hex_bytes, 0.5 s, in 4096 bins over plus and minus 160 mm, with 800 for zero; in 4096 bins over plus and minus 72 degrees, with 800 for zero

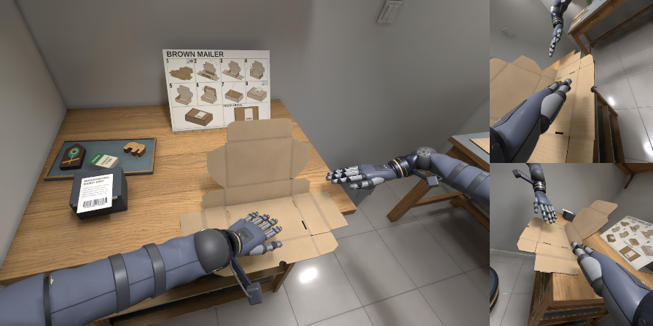R 416 570 465, -31 92 -22, -95 -27 17, 30, tips 55 104 74, 27 145 95, 4 154 102, -17 145 98, -40 121 88. L 74 581 265, 5 99 11, -72 11 -69, 30, tips 55 -104 74, 27 -143 97, 4 -153 102, -18 -145 97, -40 -123 85. Base. Camera 1437, 8 70 71, 99 -11 0

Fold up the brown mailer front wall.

800800800800800800B028008008008008008008008008008008008008008008007FE8068027F87FA801B258008008008008008008008008008008008008008008006898007FF
